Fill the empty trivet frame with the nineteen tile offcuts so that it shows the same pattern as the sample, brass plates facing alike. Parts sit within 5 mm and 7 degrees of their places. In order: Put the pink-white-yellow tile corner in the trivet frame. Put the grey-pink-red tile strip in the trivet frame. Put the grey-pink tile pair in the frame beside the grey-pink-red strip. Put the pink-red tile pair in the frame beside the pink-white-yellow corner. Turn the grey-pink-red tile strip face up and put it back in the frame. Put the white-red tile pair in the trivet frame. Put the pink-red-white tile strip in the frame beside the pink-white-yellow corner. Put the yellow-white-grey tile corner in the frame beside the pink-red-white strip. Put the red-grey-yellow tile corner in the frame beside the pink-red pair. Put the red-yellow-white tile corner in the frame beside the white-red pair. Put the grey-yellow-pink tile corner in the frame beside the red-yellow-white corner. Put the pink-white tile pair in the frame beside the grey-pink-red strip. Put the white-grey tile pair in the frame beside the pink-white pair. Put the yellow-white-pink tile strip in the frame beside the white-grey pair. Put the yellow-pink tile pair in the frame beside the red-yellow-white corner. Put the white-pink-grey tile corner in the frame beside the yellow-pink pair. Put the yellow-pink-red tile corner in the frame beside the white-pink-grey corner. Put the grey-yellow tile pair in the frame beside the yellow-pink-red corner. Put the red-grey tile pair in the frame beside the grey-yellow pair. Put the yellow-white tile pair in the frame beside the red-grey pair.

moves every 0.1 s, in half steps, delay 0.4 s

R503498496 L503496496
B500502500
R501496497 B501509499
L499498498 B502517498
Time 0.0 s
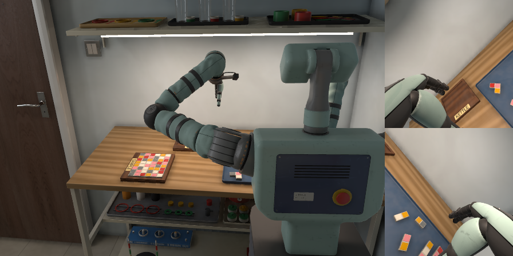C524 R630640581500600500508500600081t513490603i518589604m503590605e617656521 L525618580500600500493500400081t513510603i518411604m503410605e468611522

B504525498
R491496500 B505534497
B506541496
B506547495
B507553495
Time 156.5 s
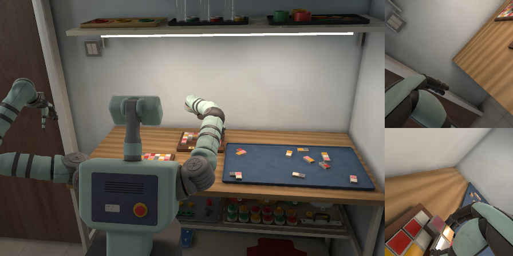C524 R525688648508600499599492488045t512510604i518567605m504568605e521637579 L348637579501600499487500401081t513510603i518411604m503410605e318640506

R502502499t502510499
hold
R504496498
hold
R502498499
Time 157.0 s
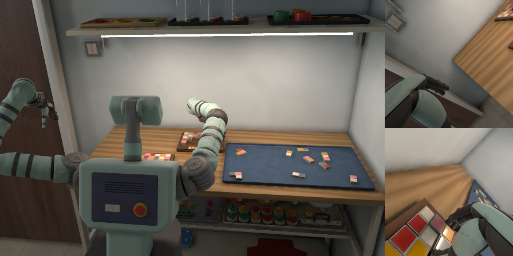C524 R526692648505600500599495489045t512510604i518567605m504568605e523639579 L348637579500600499487500401081t513510603i518411604m503410605e318640506

hold
hold
Rt501508500i500495500
Rt500503500i500498500m500499500
Rt500499500i500501500m500501500
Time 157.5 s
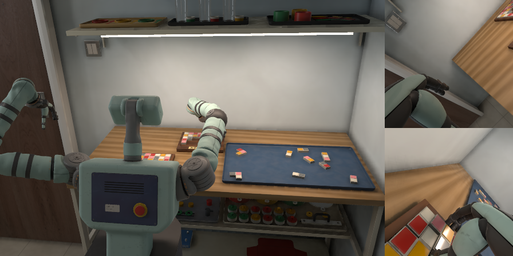C524 R526692648505600500599495489045t513510605i518567605m504568605e522639579 L348637579500600499487500401081t513510603i518411604m503410605e318640506

Rt500499500i500501500m500502500
Rt500498500i500502500m500502500
Rt500498500i500503500m500503500
Rt500496500i500504500m500504500
Rt500497500i500504500
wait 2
R503496496
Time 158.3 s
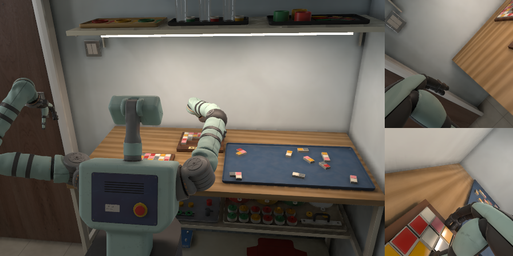C524 R526692648505600500599495489052t512507605i518571606m504571605e522639579 L348637579500600499487500401081t513510603i518411604m503410605e318640506

R503492496
R501486497
R501480497
R505476493
R525474483500502500500
R551474472
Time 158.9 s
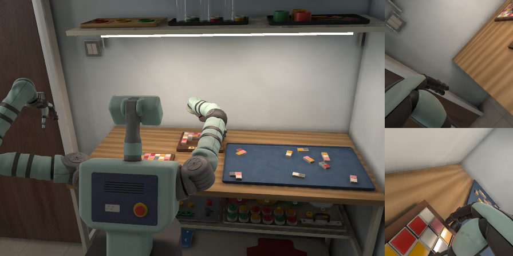C524 R526691648505600500599495489056t512505605i518573606m504573605e522638579 L348637579500600499487500401081t513510603i518411604m503410605e318640506

R581478457501502502500
R605482446501504502500
R610486439499506503500
R609490437498506501500
R609490437500504500500
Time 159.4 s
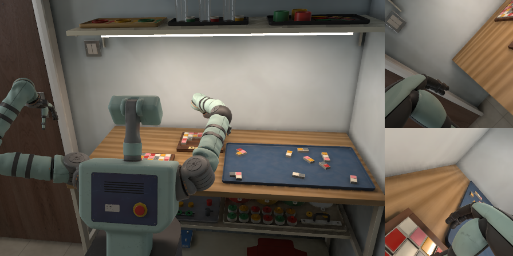C524 R537685642505600500599495487056t512505605i518573606m504573605e532633573 L348637579501600499487500401081t513510603i518411604m503410605e318640506

R608492435500504500500
R607492433498506501500
R607494431498506501500
R604496430500504500500
R603494429500504500500
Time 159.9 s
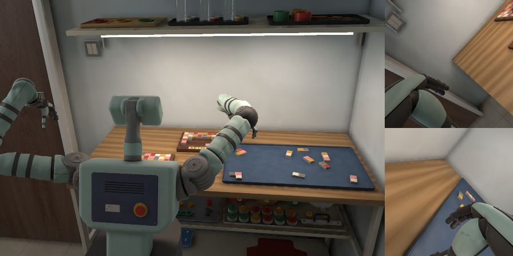C524 R567683625504600500598497483056t512505605i518573606m504573605e554629555 L348637579501600499487500401081t513510603i518411604m503410605e318640506

R602496427500506500500
R601496425500506500500
R601498425500504500500
R599498424500504500500
R595500421500504500500
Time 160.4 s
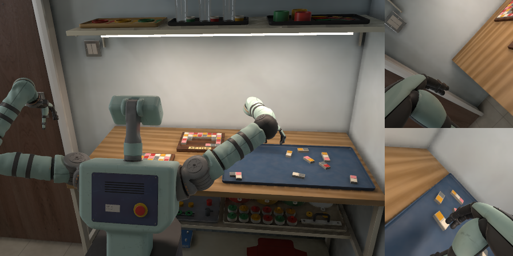C524 R596682605502600500598498478056t512505605i518573606m504573605e567632535 L348637579500600499487500401081t513510603i518411604m503410605e318640507

R596500419500506500500
R596500419500506500500
R593500418500504500500
R591502417500504500500
R590504415500504500500
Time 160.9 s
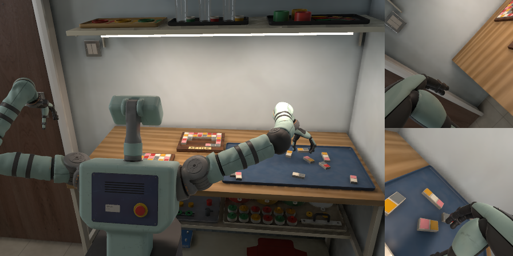C524 R624683583501600500597499474056t512505605i518573606m504573605e574638518 L348637579500600499487500401081t513510603i518411604m503410605e318640507

R589508413500506500500
R585510415
R567514433501504497500
R546516453
R523510475
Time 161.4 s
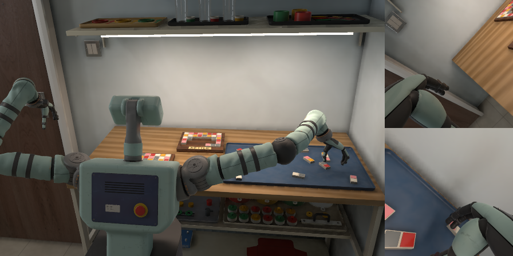C524 R649685560499600500595501469056t512505605i518573606m504573605e575642512 L348637579500600500487500401081t513510603i518411604m503410605e318640507

hold
hold
hold
hold
hold
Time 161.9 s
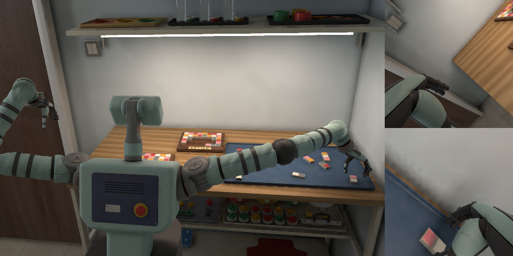C524 R661689548500600500595501468056t512505605i518573606m504573605e576643514 L348637579500600500487500401081t513510603i518411604m503410605e318640507

R496494500
hold
hold
R496496497
hold
hold
